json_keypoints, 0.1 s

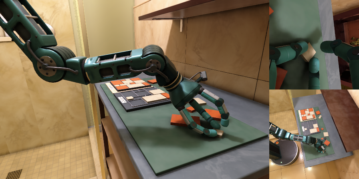R 570 -356 35, 32 -71 -63, -66 -65 39, 25, tips 0 -20 153, 18 10 152, -18 10 153. Base. Camera 212 -599 271, 43 85 -31, 89 -46 -5
{"arm": {"points": [531.4, -270.9, 110.5, 584.7, -341.4, 26.3, 555.5, -370.2, 43.6], "thumb": [0.0, -20.2, 152.6], "index": [17.8, 10.3, 152.1], "middle": [-18.1, 10.5, 152.9]}, "base": [0.0, 0.0, 0.000]}

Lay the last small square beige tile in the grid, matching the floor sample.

{"arm": {"points": [531.4, -271.0, 110.0, 581.7, -344.3, 27.5, 558.3, -367.3, 41.3], "thumb": [0.0, -17.0, 152.4], "index": [15.9, 8.9, 152.0], "middle": [-14.7, 8.2, 152.3]}, "base": [-0.1, 0.0, 0.000]}
